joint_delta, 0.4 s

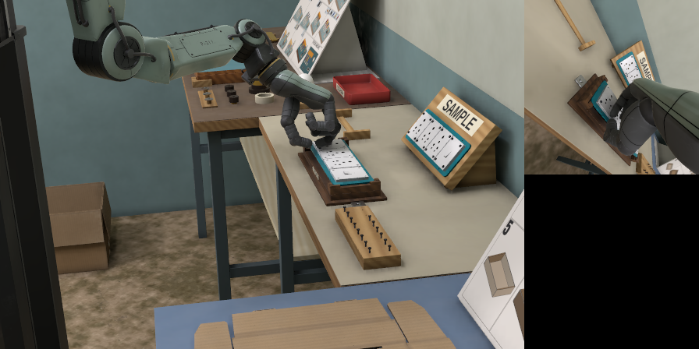R joints -53 2 86 -43 -75 38, 453 264 42, 10 -42 -90, 97 23 0, 0, tips 22 44 129, 24 69 130, 8 52 90, -14 49 79. Torso joints 794. Base. Camera 528 -1388 619, -10 93 -36, 99 9 -4

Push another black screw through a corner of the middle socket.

R555465560517517439500t500500500i500500500m500500500r500500500 B500500500
